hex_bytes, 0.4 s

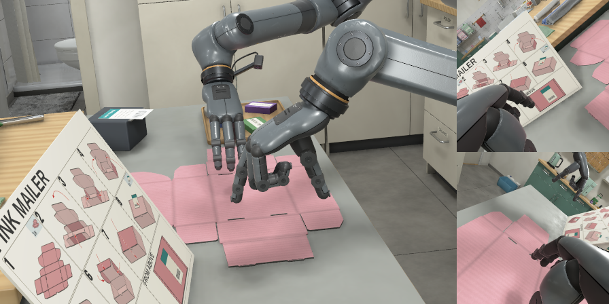R -23 458 1236, 0 100 -2, 9 -2 -100, 96, tips 17 -13 122, 29 106 123, 6 107 125, -18 107 121. L 42 376 841, 0 100 0, 100 0 5, 71, tips 17 13 122, 29 -105 124, 6 -44 75, -13 -40 67. Base. Camera 1321, -2 35 94, 100 7 0

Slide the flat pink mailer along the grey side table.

80B7EE87981281880100080080080080080080080080080080080080083D82F84E7ED7EC93952E8007C580B7F288180D800800800800800800800800800
